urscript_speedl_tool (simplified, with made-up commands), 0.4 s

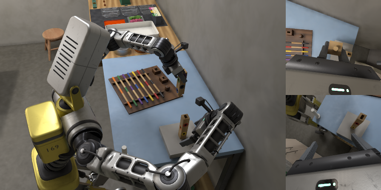R 187 751 605, -43 85 31, 58 0 81, 110. L 181 702 883, 50 85 15, 29 0 -96, 29. Base. Camera 1005, 0 68 74, 100 0 0

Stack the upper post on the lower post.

right: speedl(in_tool([0.000, 0.000, 0.000, 0.00, 0.00, 0.00]), a=5)
right: rq_move(0)
left: speedl(in_tool([-0.022, 0.209, -0.029, -0.06, 0.01, 0.06]), a=5)
left: rq_move(255)
set_base([0.000, 0.000, 0.000])
